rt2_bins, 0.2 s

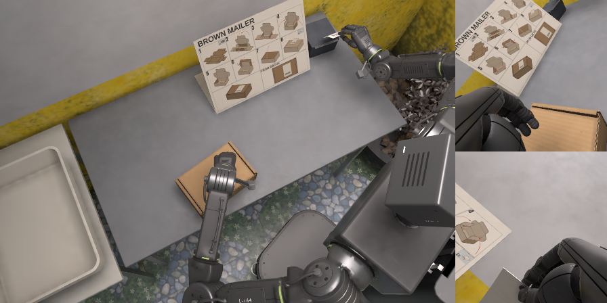R 494 -555 961, 81 -16 -56, 55 -11 83, 0, tips 13 36 104, 17 45 105, 3 44 105, -11 39 101, -23 41 92. L 453 83 952, -6 -1 -100, -63 77 3, 28, tips 13 -19 104, 17 -60 106, 3 -60 105, -11 -61 102, -23 -62 92. Base. Camera 220 354 2050, 24 -26 -93, -74 -67 0

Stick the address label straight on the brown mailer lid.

0 128 128 131 128 128 128 255 128 128 128 128 128 128 128 128 128 128 128 128 128 128 128 128 128 128 128 128 128 165 128 128 128 128 128 128 128 128 128 128 128 128 128 128 128 128 128 128
